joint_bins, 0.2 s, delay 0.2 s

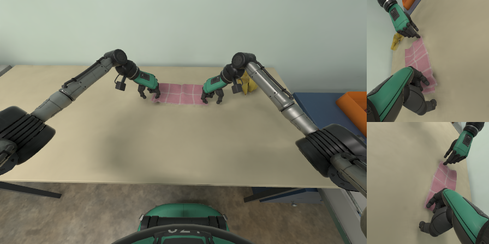R joints 58 26 -42 73 65 -80 -54, 592 -132 800, 7 -18 -98, 19 97 -17, 24, tips 15 19 125, 15 73 125, 7 43 74, -10 40 66, -21 39 60. L joints 68 31 -57 64 82 -69 -65, 626 158 799, 15 14 -98, -13 98 12, 25, tips 15 -19 124, 15 -74 126, 6 -43 74, -10 -40 66, -21 -39 59. Torso joints 215. Base. Head 0 45. Camera 147 0 1254, 59 0 -81, 0 -100 0

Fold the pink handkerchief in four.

122 133 129 140 128 128 133 63 128 128 128 128 128 128 128 128 128 128 128 128 128 128 128 123 136 129 145 127 128 136 69 128 128 128 128 128 128 128 128 128 128 128 128 128 128 128 128 128 128 128 128 128
